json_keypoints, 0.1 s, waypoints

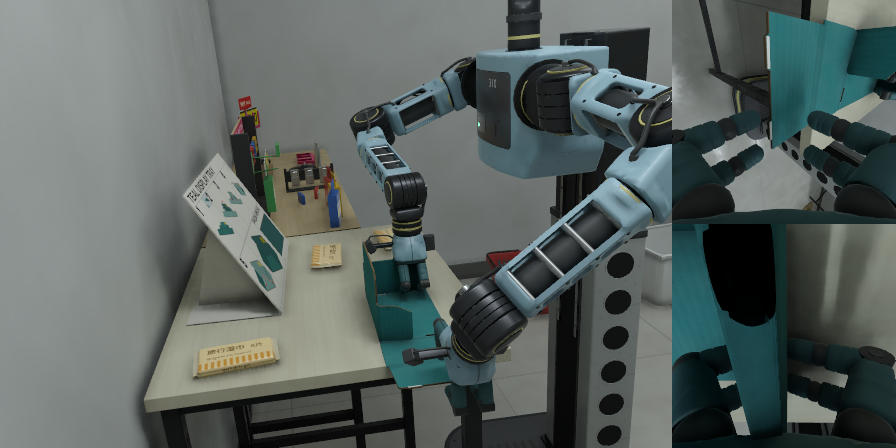R 315 72 -5, 0 3 -100, -1 -100 -3, 2, tips 19 -11 108, 19 7 104, -19 8 105, -19 -11 109. L 314 405 17, 1 -65 -76, 1 -76 65, 37, tips 19 26 111, 19 -27 111, -19 -26 111, -19 26 111. Base. Camera 502 1117 507, -4 -95 -31, -99 8 -10
{"right": {"points": [314.9, 67.9, 114.8, 315.1, 82.7, -4.8, 314.8, 60.4, -5.5], "thumb": [18.6, -11.4, 108.4], "index": [18.6, 7.1, 103.6], "middle": [-18.6, 7.6, 104.5], "ring": [-18.6, -10.9, 108.7]}, "left": {"points": [313.1, 482.0, 108.9, 314.4, 382.8, 35.6, 313.8, 426.2, -1.1], "thumb": [18.6, 26.4, 110.6], "index": [18.6, -26.7, 111.0], "middle": [-18.6, -26.4, 110.7], "ring": [-18.6, 26.2, 110.5]}, "base": [0.0, 0.0, 0.000]}

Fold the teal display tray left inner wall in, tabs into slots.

{"right": {"points": [313.9, 69.7, 110.5, 314.6, 79.9, -9.5, 314.3, 59.6, -9.5], "thumb": [18.6, -0.3, 101.2], "index": [18.6, -7.8, 84.7], "middle": [-18.6, -7.4, 85.6], "ring": [-18.6, 7.1, 93.6]}, "left": {"points": [311.8, 469.9, 86.4, 313.3, 368.5, 16.3, 312.7, 410.6, -21.7], "thumb": [18.6, 27.9, 110.7], "index": [18.6, -27.1, 111.0], "middle": [-18.6, -27.2, 110.6], "ring": [-18.6, 26.4, 110.4]}, "base": [0.5, -0.5, 0.000]}
